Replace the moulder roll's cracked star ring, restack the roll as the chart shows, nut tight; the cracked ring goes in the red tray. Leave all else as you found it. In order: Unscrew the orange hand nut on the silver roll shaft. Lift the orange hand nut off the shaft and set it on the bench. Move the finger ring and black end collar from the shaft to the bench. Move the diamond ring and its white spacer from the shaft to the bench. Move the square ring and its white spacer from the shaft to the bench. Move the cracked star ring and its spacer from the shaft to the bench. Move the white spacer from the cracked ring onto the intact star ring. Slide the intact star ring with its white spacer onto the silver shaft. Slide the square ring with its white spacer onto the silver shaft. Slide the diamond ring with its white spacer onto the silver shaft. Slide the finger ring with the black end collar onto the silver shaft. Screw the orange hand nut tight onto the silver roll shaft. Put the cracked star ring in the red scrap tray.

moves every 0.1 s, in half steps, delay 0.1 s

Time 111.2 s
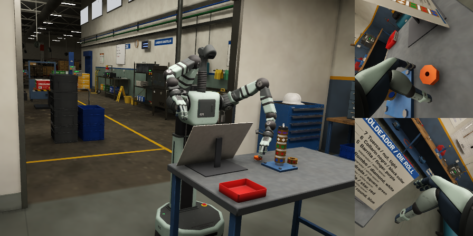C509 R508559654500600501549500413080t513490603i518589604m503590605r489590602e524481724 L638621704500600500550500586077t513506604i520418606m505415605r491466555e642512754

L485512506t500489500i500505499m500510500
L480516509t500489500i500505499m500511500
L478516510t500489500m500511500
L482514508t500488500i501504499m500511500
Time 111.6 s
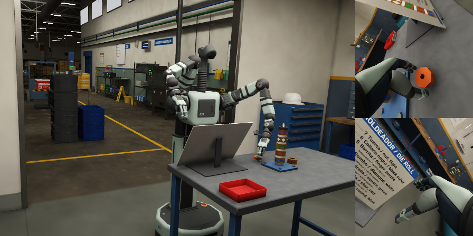C509 R508559654500600501549500413080t513490603i518589604m503590605r489590602e524481724 L635624706500600500550500586057t513495604i519424606m505425605r491466555e642513753

L488510507t500489500i501507499m500511500
Lt500501500i500509499m500505500
L497500502i500510500m500500499
Lt501496500i500501500m500503499
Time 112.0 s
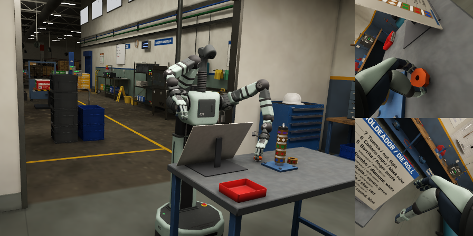C509 R508558654500600501549500413080t513490603i518589604m503590605r489590602e524481724 L634626706500600500550500586045t512490605i520432605m505432606r491466555e642514752

Lt502481497i499504500m500508498r500500499
Lt503469493i499509499m500513497r500500497
Lt503467491i499513498m500515496
Lt502468491i499515498m500518496
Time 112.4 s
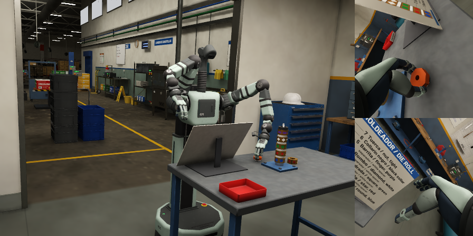C509 R508558654500600501549500413080t513490603i518589604m503590605r489590602e524481723 L634626706500600500550500586042t513488604i520432605m505433605r491466553e642514752

Li499516497m500518495r500500498
Lr500500498
L498498501t501475494i499511498m500514496r500500498
L498490501t502477495i498510499m500513497r500499498
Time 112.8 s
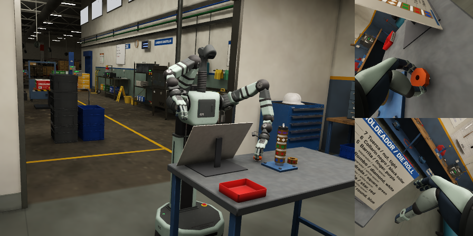C509 R508559654500600501549500413080t513490603i518589604m503590605r489590602e524481724 L634626706500600500550500586042t512488604i521433605m505433605r491466551e642514752

L499480503m500512497r500499498
L502464503r500499498
L508442502
L521428500500494500500t502474494i498512498m500514496r500499498
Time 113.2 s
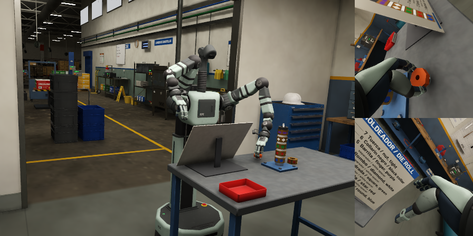C509 R508559654500600501549500413080t513490603i518589604m503590605r489590602e524481724 L634621706500600500550500586042t512488604i521433606m505433605r491465549e641511754

L534428499500480500500t503471493i498514498m500516496
L548428500500470500500t503468491i498515497m500517495r500499499
L560422500500466500500e488458553
L566416499500466500500
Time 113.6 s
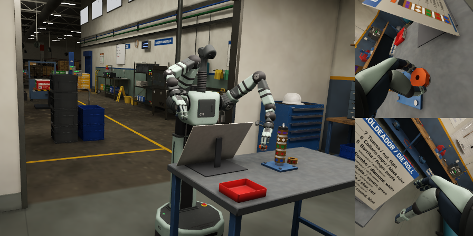C509 R508559654500600501549500413080t513490603i518589604m503590605r489590602e524481724 L644603706500600500533500594041t512487604i520433605m505434605r491464547e638499765

L568416498500466500500
L568414498500466500500
L568416498500466500500
L567416497500466500500
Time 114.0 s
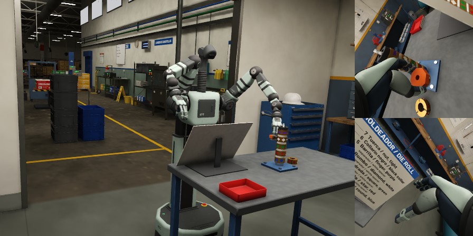C509 R508558654500600501549500413080t513490603i518589604m503590605r489590602e524482724 L657588705500600500512500599041t512487604i520433605m505434605r491464547e635493772

L564418496500464500500t503470492m500516496
L554422486499464498500
L540426468499466498500
L521430447502468499500
